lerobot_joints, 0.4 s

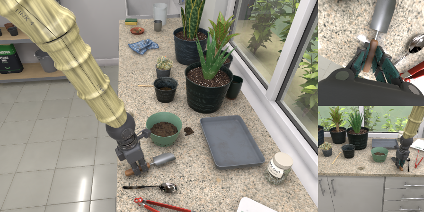R joints 152 20 -32 128 -7 -7 10, 508 -557 885, 15 -13 -98, -65 -76 0, 19. Torso joints 595. Camera 74 -835 1603, 69 32 -65, 42 -91 0
{"j1.pos": 152.1, "j2.pos": 19.7, "j3.pos": -32.2, "j4.pos": 127.9, "j5.pos": -6.7, "j6.pos": -7.0, "j7.pos": 9.6, "grip.pos": 17, "t1.pos": 595.4}

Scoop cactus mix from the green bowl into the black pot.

{"j1.pos": 152.6, "j2.pos": 19.5, "j3.pos": -32.3, "j4.pos": 127.9, "j5.pos": -6.7, "j6.pos": -7.4, "j7.pos": 9.6, "grip.pos": 0, "t1.pos": 595.4}
